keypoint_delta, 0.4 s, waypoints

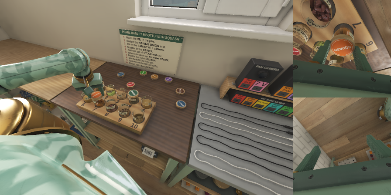R 423 585 -518, 1 100 0, -77 1 64, 110. L -257 383 404, -4 98 20, -97 2 -25, 54. Base. Head 40 45. Camera 1314, 0 71 71, 100 0 0

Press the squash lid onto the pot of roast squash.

R500500500 L501509500511498504483500497 B500500500
